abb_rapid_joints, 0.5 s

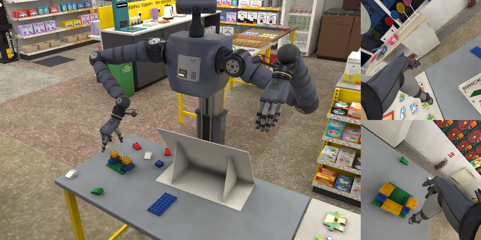R joints 72 66 -118 127 10 -62 100, 407 -271 108, 0 -1 -100, 99 -11 0, 70, tips 15 -11 123, 16 104 124, 6 43 74, -10 40 66, -21 39 59. L joints -3 67 48 119 78 -103 12, 381 476 443, 0 0 -100, -100 0 0, 96, tips 15 12 123, 21 -106 124, 4 -106 125, -13 -107 122, -28 -104 102. Torso joints 778. Base. Camera 1286 760 907, -73 -51 -45, -56 83 -2
T_ROB_R: MoveAbsJ [71.8,66.5,-118.5,127.5,10.2,-61.7,100.2], vmax, fine, tool0;
T_ROB_R: g_MoveTo 70.3;
T_ROB_R: Set_thumb [15.4,-11.4,123.0];
T_ROB_R: Set_index [15.5,104.4,124.0];
T_ROB_R: Set_middle [6.5,43.4,74.3];
T_ROB_R: Set_ring [-9.7,40.0,66.0];
T_ROB_R: Set_little [-21.4,38.9,59.5];
T_ROB_L: MoveAbsJ [-3.0,67.2,48.2,119.4,77.5,-103.3,12.0], vmax, fine, tool0;
T_ROB_L: g_MoveTo 96.0;
T_ROB_L: Set_thumb [15.0,12.0,123.1];
T_ROB_L: Set_index [21.1,-105.7,124.2];
T_ROB_L: Set_middle [4.0,-106.2,125.3];
T_ROB_L: Set_ring [-12.6,-106.9,121.5];
T_ROB_L: Set_little [-28.2,-104.4,102.2];
Set_torso [778.3];
Set_base [0.0,0.0,0.0];

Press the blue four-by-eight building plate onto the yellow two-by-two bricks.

T_ROB_R: MoveAbsJ [78.4,55.8,-120.2,118.5,18.0,-50.1,88.2], vmax, fine, tool0;
T_ROB_R: g_MoveTo 38.4;
T_ROB_R: Set_thumb [14.5,8.5,116.2];
T_ROB_R: Set_index [14.6,82.6,114.0];
T_ROB_R: Set_middle [6.5,43.4,74.5];
T_ROB_R: Set_ring [-9.7,40.1,66.2];
T_ROB_R: Set_little [-20.8,38.8,59.7];
T_ROB_L: MoveAbsJ [-3.0,67.3,48.2,119.4,77.6,-103.4,12.0], vmax, fine, tool0;
